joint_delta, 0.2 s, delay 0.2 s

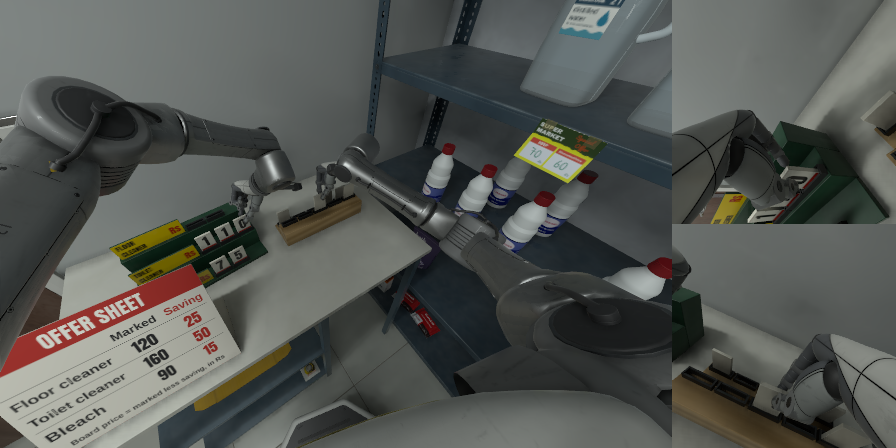R joints 41 36 -32 93 48 -68 32, 742 -186 126, -6 25 -97, 97 24 0, 0, tips 17 43 134, 19 58 135, 7 48 68, -12 47 60. L joints 102 14 -120 58 -98 76 -100, 715 71 135, -14 46 -88, -93 -36 -4, 10, tips 16 -32 134, 16 -69 135, 7 -49 72, -11 -45 64. Torso joints 809. Base. Camera 134 -28 657, 64 -22 -73, -32 -95 0

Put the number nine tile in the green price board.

R510513506537565495435500t504528487i504473486m500500500r500500500 L570538507642473479506509t499507500i500492500m500502508r500502507 B500500500
